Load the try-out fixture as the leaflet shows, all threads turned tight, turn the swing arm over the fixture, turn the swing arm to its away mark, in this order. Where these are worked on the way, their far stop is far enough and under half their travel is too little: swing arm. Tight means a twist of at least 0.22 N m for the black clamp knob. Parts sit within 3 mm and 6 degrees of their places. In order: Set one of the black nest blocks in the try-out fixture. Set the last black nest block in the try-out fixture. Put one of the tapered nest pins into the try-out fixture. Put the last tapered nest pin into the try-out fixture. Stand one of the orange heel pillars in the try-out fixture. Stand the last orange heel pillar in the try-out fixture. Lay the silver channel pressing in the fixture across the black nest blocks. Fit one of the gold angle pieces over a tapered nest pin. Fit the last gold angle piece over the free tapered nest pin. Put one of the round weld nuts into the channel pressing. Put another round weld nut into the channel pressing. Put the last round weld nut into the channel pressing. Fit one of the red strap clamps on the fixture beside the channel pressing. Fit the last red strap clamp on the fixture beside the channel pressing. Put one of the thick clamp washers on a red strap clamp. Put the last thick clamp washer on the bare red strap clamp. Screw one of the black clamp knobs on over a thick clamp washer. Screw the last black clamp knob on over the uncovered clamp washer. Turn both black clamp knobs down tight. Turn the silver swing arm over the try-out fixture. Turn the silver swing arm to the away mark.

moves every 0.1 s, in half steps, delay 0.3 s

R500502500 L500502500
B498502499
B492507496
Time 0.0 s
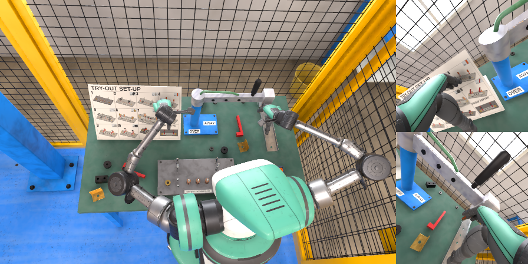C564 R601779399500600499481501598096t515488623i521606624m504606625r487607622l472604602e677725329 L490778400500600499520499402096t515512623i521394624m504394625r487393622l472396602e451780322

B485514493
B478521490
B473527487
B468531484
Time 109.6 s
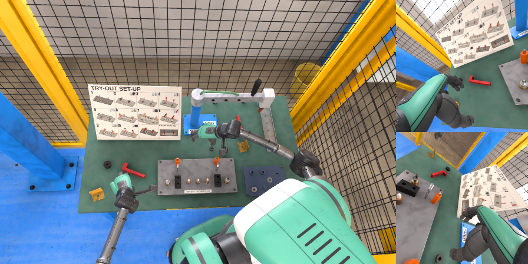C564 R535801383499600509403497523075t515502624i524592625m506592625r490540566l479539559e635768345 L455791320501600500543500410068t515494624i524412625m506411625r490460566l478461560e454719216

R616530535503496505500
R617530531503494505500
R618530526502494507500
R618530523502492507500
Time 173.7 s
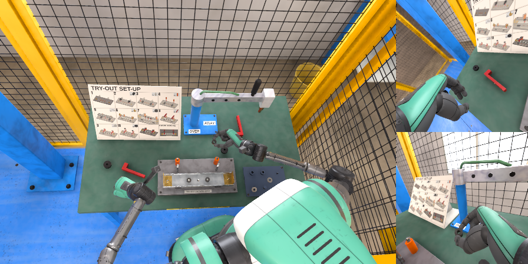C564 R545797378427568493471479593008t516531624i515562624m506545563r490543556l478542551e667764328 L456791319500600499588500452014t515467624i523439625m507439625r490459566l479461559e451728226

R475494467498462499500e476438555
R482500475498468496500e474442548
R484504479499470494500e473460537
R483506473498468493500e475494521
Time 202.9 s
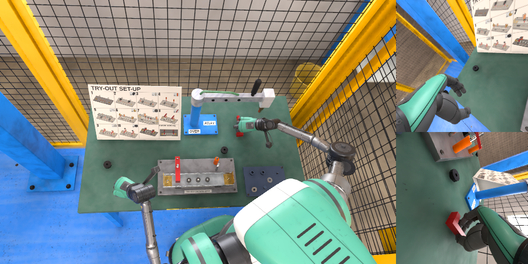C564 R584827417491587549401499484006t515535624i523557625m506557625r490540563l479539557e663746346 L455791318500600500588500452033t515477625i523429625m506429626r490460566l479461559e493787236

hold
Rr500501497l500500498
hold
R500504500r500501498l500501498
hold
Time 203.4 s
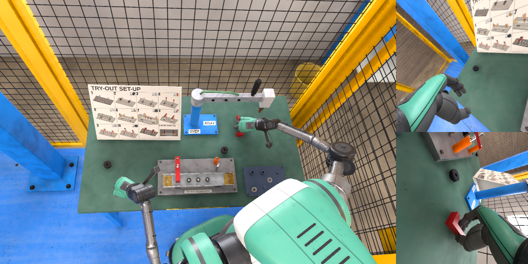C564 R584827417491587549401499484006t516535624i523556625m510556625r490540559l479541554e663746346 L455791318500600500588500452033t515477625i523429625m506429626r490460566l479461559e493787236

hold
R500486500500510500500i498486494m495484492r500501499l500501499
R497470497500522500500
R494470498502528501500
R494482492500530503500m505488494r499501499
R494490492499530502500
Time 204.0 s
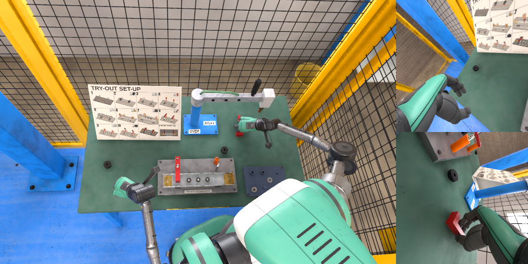C564 R584826416494587549401500489006t516535624i524557625m503555625r490542557l478542551e663745346 L455791318500600500588500452033t515477625i523429625m506429626r490460566l479461559e493787236

R494492492500532500500t501531485
R494492492500544500500m499486492r500501500
R492488491500558500500
R490486490500564500500t499530486
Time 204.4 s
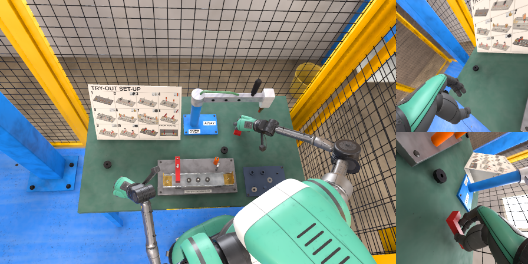C564 R583822415505587549401500511006t518535624i524557625m507555625r490543556l478542551e665741346 L455791318500600500588500452033t515477625i523429625m506429626r490460566l479461559e493787236

R490486490501566498500e471532504
R490490487501566498500e461532510
R489490486502566501500e454536512
R488494483500566500500e446538513
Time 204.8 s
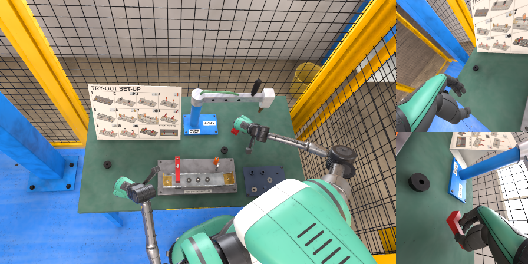C564 R582820413525587542414500551006t517536624i525557625m505555625r490543556l478542551e664749344 L455791318500600500588500452033t515477625i523429625m506429626r490460566l479461559e493787236

R488494483500564500500e437536514
R491494480501564498500e434532511
R492498478500564497500e431530508
R493500477500566497500t499529486i496484493e428528506
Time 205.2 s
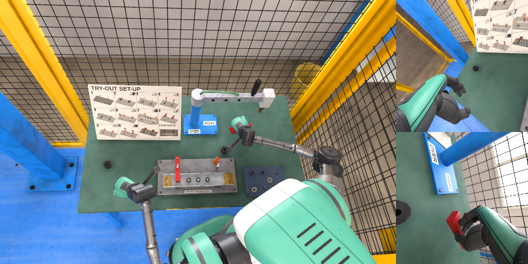C564 R581817409541588525449499586006t517536624i525557625m505555626r490543556l478542551e654757346 L455791318500600500588500452033t515477625i523429625m506429626r490460566l479461559e493787236

R493504477501566498500e427526505
R495508478500564497500e428522503
R496510479500562497500e428516500
R495510483498558499500e436510499
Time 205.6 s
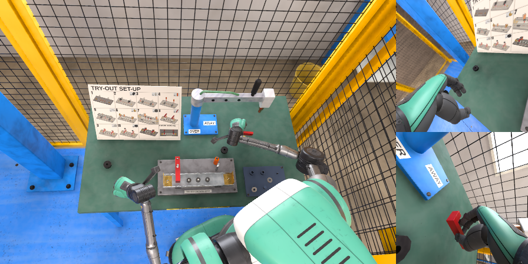C564 R580817403548587501501498600006t517536624i524557625m505556626r490543556l478542551e636765347 L455791318500600500588500452033t515477625i523429625m506429626r490460566l479461559e493787236

R497510487498550499500e445502501
R497512487496546499500t498529487e458464530
R496512489497552500500e461430551
R502514494500558500500e456438541
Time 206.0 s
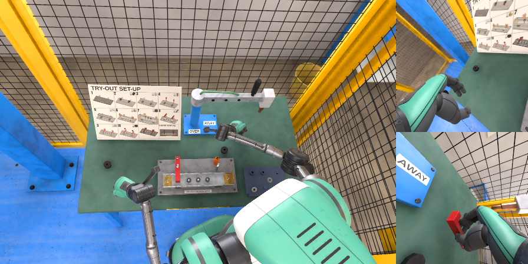C564 R579818400545587482539498592006t516536624i524557625m505556626r490543556l478542551e626768347 L455791318500600500588500452033t515477625i523429625m506429626r490460566l479461559e493787236

R503524497499546502500e462472515
R500528497499528502500e470496499
R501520498500514500500
R501508498
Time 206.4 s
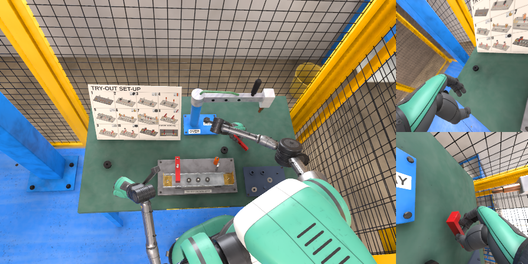C564 R579823397534587464573499568006t515536624i523557625m505556626r490543556l478542551e614758354 L455791318500600500588500452033t515477625i523429625m506429626r490460566l479461559e493787236

hold
R500500500500500500500
hold
hold
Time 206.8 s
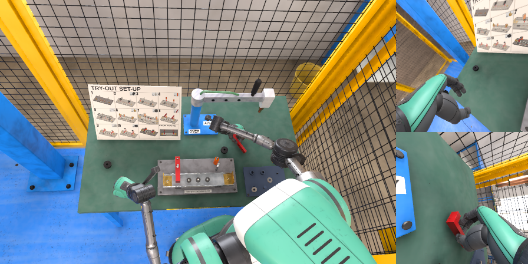C564 R579825397532587462577500563006t515536624i523557625m505556626r490543556l478542551e611758353 L455791318500600500588500452033t515477625i523429625m506429626r490460566l479461559e493787236

R497506500
R494512501499500502500t499522491i498488496m500487494
R497510500t499508498i499496499m500496498
Rt500499500i500501500m500501500
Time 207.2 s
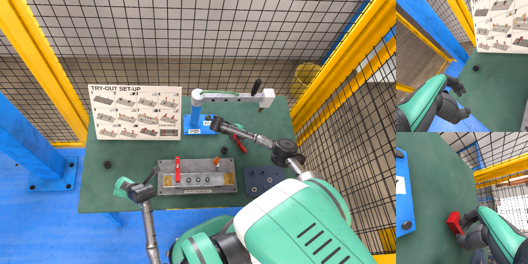C564 R578826397532587462577500563006t515536624i523557625m505556626r490543556l478542551e611758353 L455791318500600500588500452033t515477625i523429625m506429626r490460566l479461559e493787236

Rt500499500i500501500m500502500
Rt500499499i500502499m500502500
Rt500499500i500502500m500502500
Rt500496500i500505500m500506500r500499501l500499501
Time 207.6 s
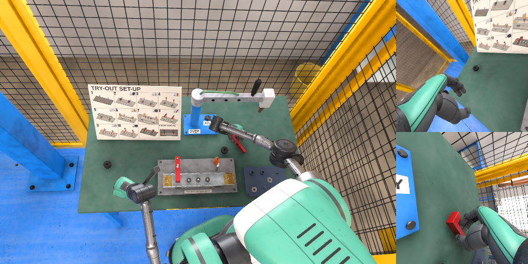C564 R578827397531587461577500563009t515533624i523558626m505557626r490543556l478542551e610759352 L455791318500600500588500452033t515477625i523429625m506429626r490460566l479461559e493787236

Rt500496500m501505500r500500503l501498504
Rt500498500r500499505l500499503
Rr500497505l501498505
Rr500498505l500500503
Rm501500499r500499505
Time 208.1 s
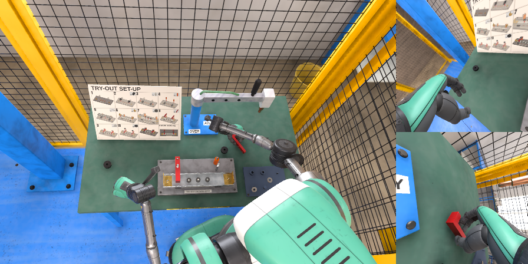C564 R578827397531587461577500563018t515530624i524563626m505563626r490542557l478541552e610759352 L455791318500600500588500452033t515477625i523429625m506429626r490460566l479461559e493787236

Rl500500502
hold
Rr500500501
R500498500t500497500i500503500m500503500l501500501
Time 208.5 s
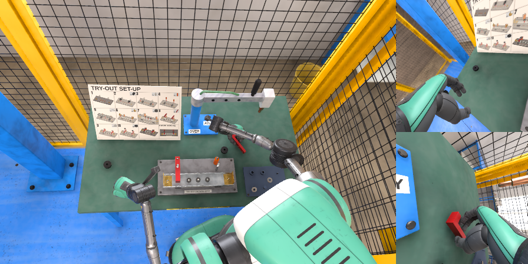C564 R578827397531587461577501563019t515530624i524564626m506564626r490540564l478540557e610759352 L455791318500600500588500452033t515477625i523429625m506429626r490460566l479461559e493787236

R499472502t500494500i500507500m500507500
R497448503502496501500i500506500l501499501e527460527
R496450505503476503500e542454531
R497468507505454504500e550468520 L500502500
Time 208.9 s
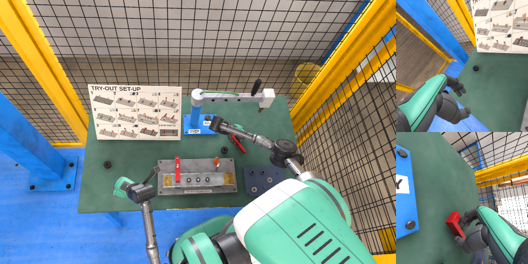C564 R578826397531587461577501563022t515528624i524565626m506565625r490540566l479540559e611759352 L455791318500600500588500452033t515477625i523429625m506429626r490460566l479461559e493787236

R494480508505442507500e560476512
R494484511505438509500
R496492512501438511500
R496494515501438511500
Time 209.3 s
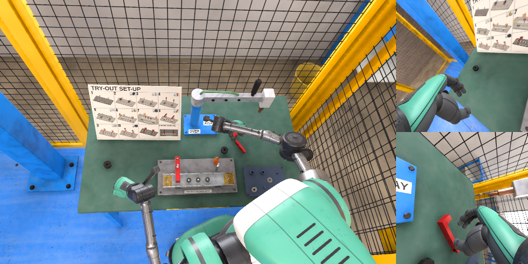C564 R577816399538589475555500583032t515524624i524570626m506570625r490540566l479539559e622750358 L455791318500600500588500452033t515477625i523429625m506429626r490460566l479461559e493787236

R497498513501436511500
R498504512502436510500
R500508510502438510500e567474490
R501510508500438510500
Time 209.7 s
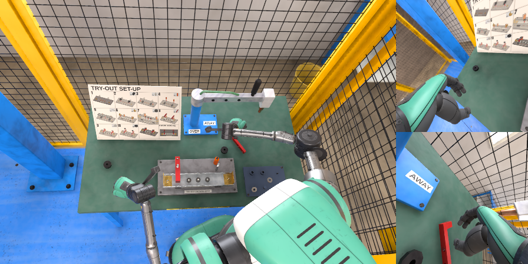C564 R577814402539592492517501599032t515524624i524570626m506570625r490540566l479539559e632748358 L455791318500600500588500452033t515477625i523429625m506429626r490460566l479461559e493787236

R502510510497436510500
R501514508496438512500
R502520507496450512500
R502522504497464507500
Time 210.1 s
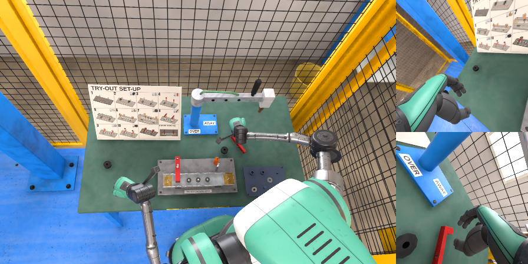C564 R576816404532594509469501595032t515524624i524570626m506570625r490540566l479539559e646743357 L455791318500600500588500452033t515477625i523429625m506429626r490460566l479461559e493787236

R500518503497480503500
R500510503499492502500
R500504503499498502500
R500504500
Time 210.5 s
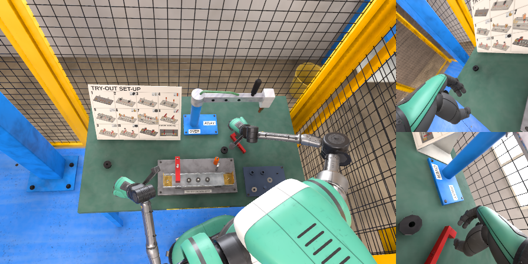C564 R576820406522596516438501579032t515524624i524570626m506570625r490540566l479539559e656741353 L455791318500600500588500452033t515477625i523429625m506429626r490460566l479461559e493787236

R500502500
hold
hold
R501522498500506500500
R503540497500510500500
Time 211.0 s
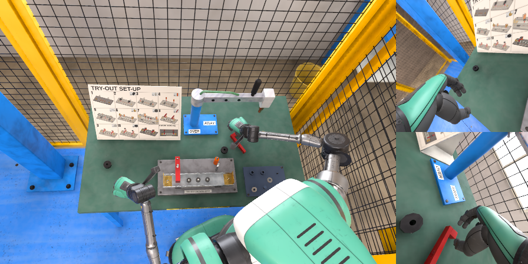C564 R576820406521597516438501578032t515524624i524570626m506570625r490540566l479539559e656741353 L455791318500600500588500452033t515477625i523429625m506429626r490460566l479461559e493787236

R501540498500508500500
R503528500t500502500i500497500m500498500
R500514500t500508500i500491500m500492500
Rt500511500i500487500m500489500
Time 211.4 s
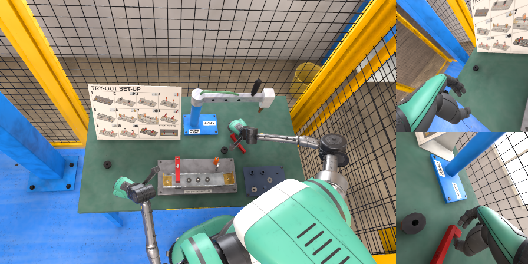C564 R576825405522597514441501581032t515524624i524570626m506570625r490540566l479539559e655743353 L455791318500600500588500452033t515477625i523429625m506429626r490460566l479461559e493787236

R500502500t500511500i500494499m500489500
Rt500503500i500499499m500495500
Rt501505498i499495498m500498498
Rt502517494i498488497m499493496r500500498l500500498
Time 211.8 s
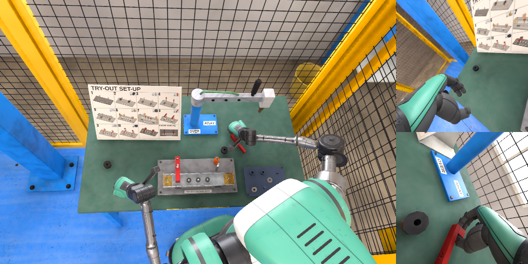C564 R576827406522597514442501581016t515531624i524561626m506562625r490540566l479539559e653744353 L455791318500600500588500452033t515477625i523429625m506429626r490460566l479461559e493787236

Rt503528488i497483495m499487493r500500497
R503502500499500502500t504531486i497483493m499486493l501500497
R506500502494500513500i497482493m499486493r500500497e517488495
R510498503489500530500r500500497l501501497
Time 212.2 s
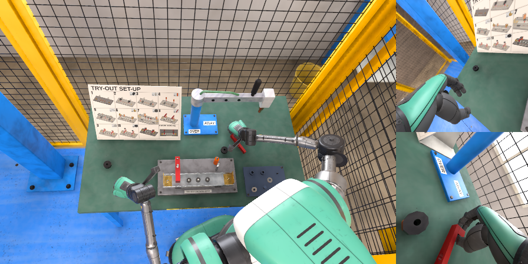C564 R576827406522597514442501581013t515532624i524560625m506561625r490540565l479539558e653744353 L455791318500600500588500452033t515477625i523429625m506429626r490460566l479461559e493787236

R515496507483500543500
R518496507478500549500r500500497l500500498
R518498507481500546500l500500498
R513502506484500539500t503530487r500501497l500500498e518480494
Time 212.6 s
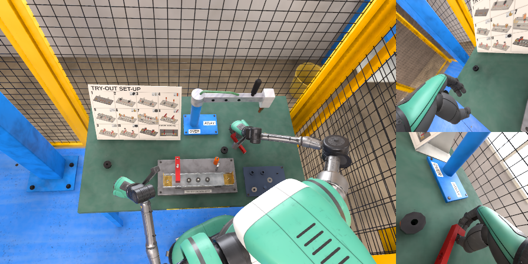C564 R577827406507599508442498581012t515533624i523560626m506560624r490540561l479540555e657743351 L455791318500600500588500452033t515477625i523429625m506429626r490460566l479461559e493787236

R510502503485500537500e504466508
R501506498486500533500e487452523
R498506499490500522500r500501498l500501499
R506504505493502515500e461444535
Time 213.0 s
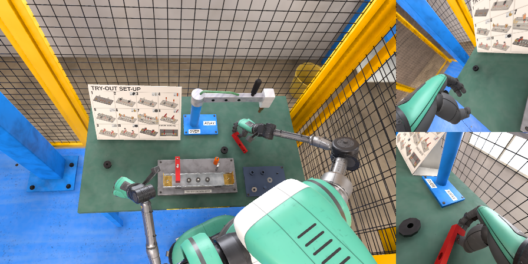C564 R579826406475597494444491582012t515533624i523560626m506560624r490540558l479540553e664739348 L455791318500600500588500452033t515477625i523429625m506429626r490460566l479461559e493787236

R509504508496502512500e471460523
R508504506494500513500m500486494r499501499l500501499
R506504502494500513500
R504506501494500513500
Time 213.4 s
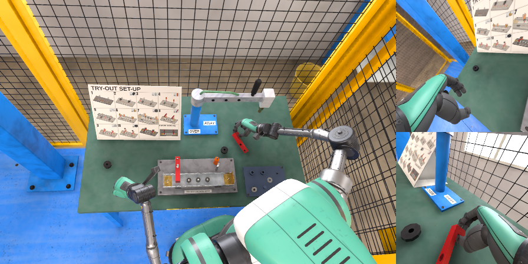C564 R580826407460591488447487584012t514533624i523560626m506560624r490541557l479541552e658729354 L455791318500600500588500452033t515477625i523429625m506429626r490460566l479461559e493787236

R504506501494500513500
R507506501492500516500t504529488i497483494r500501500e497512500
R512508504486500530500e498532496
R515512507482500545500t504528488m498486494e492556494
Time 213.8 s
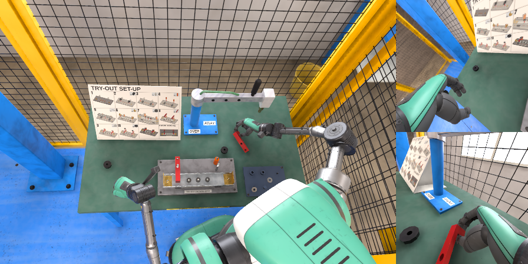C564 R581826408451586485448485584012t514533624i523560626m507561625r490542556l478542551e654727357 L455791318500600500588500452033t515477625i523429625m506429626r490460566l479461559e493787236

R515514504482500545500e489566491
R513514503484500536500t503521493i499488496m499491496e492562488
R507510501491500521500t501507498i500496499m501497499
R503508500t500499500i500501500m501500500
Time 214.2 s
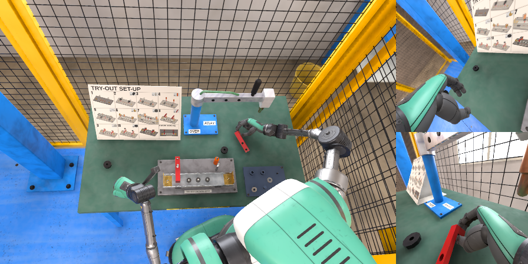C564 R582827409428565476453481586012t514533624i523560626m506560625r490543556l478542551e652737356 L455791318500600500588500452033t515477625i523429625m506429626r490460566l479461559e493787236

Rt500499500i499501500m501501500
Rt500498500i499501500m500501500
Rt500498500i499502500m500502500
Rt500495499i500507499m500505499r500499501l500499501
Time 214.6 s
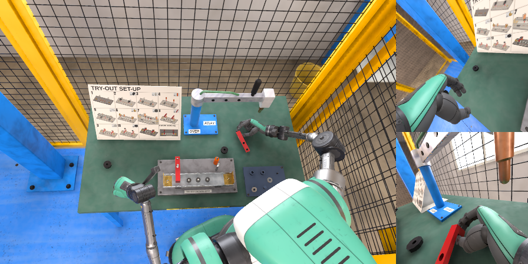C564 R583827410422557473455480587015t515531624i523561626m507562626r490543556l478542551e651743355 L455791318500600500588500452033t515477625i523429625m506429626r490460566l479461559e493787236

Rt501494500m500506500r500500503
Ri501504499m499503500r500499504l501498505
Rt501496501r500498507l501499504
Rt501498501i501499500
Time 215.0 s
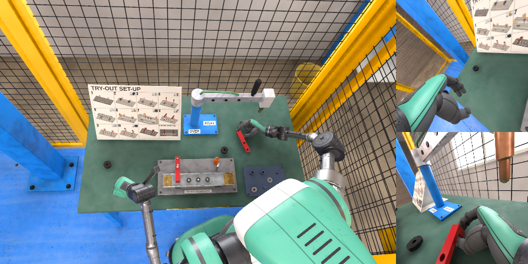C564 R583827409423557473455480587023t514528624i522566626m507565625r490542557l478541551e651743355 L455791318500600500588500452033t515477625i523429625m506429626r490460566l479461559e493787236

Rr500499505l500500502
Rt502500500r500500502
Rr500500502l500500502
Rt502501500
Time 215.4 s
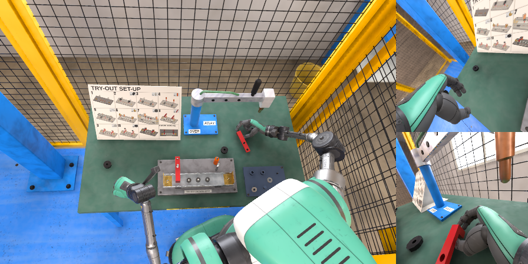C564 R583827409423557473455480587029t514524625i523568625m506567625r490540564l479540556e651743355 L455791318500600500588500452033t515477625i523429625m506429626r490460566l479461559e493787236

Rl500500502
R504500501t501499500i500502500m500502500
R525490507e519492492
R547478512l501500501e537486483
